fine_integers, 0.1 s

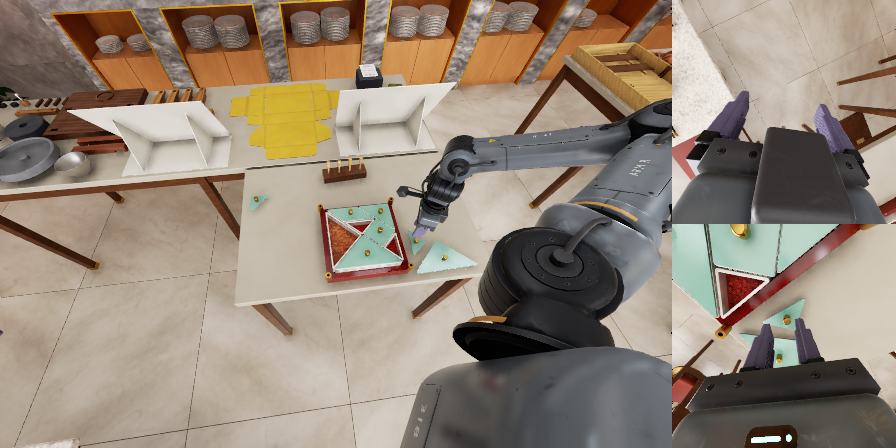R 161 -533 97, 3 0 -100, 20 -98 0, 32. L 773 227 284, 50 0 -87, 0 -100 0, 94. Base. Head -61 58. Camera 193 -60 773, 25 -46 -85, -88 -48 0
16112,-53258,9679,31244,3186,419,3163,77342,22706,28369,30312,4,8121,9400,0,0,0,-10675,10191

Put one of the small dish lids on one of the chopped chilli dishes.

14935,-53835,7770,31124,4435,11,3163,77388,22713,28415,30317,8,8130,9400,2,-7,-2,-10667,10192
